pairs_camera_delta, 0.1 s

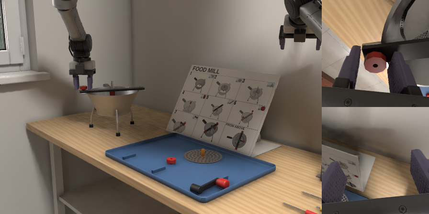R 441 -203 1172, 28 53 80, 92 8 -37, 94. L -313 -84 1500, 0 97 23, 100 1 -5, 42. Base. Camera 447, 0 -97 -23

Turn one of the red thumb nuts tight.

R: position x=+0 y=+0 z=+0 | L: position x=+0 y=-1 z=+0 rotation rx=-0.1 ry=-25.3 rz=-5.9 | base forward=+0 left=+0 turn_left=+0.0
